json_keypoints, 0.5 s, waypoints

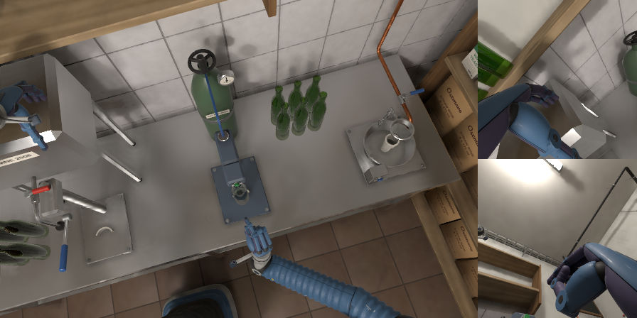R 411 -449 395, 83 12 54, -49 -30 82, 0, tips 22 47 90, 16 41 140, 7 35 81, -9 31 71. L 729 -38 730, 0 0 -100, -100 0 0, 116, tips 15 27 139, 23 -111 142, 6 -111 142, -11 -111 137. Camera 246 -470 1459, 33 -1 -95, -26 -96 -8
{"right": {"points": [311.5, -463.2, 330.3, 416.2, -446.2, 387.2, 406.4, -452.1, 403.6], "thumb": [21.9, 47.0, 90.2], "index": [15.8, 40.8, 139.8], "middle": [6.8, 34.6, 80.7], "ring": [-8.7, 30.9, 71.1]}, "left": {"points": [729.5, -38.1, 849.8, 661.2, -38.0, 729.9, 797.4, -38.0, 729.7], "thumb": [15.1, 26.8, 138.8], "index": [23.1, -110.9, 142.2], "middle": [6.0, -110.8, 142.1], "ring": [-10.5, -111.5, 137.5]}}

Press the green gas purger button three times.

{"done": true}
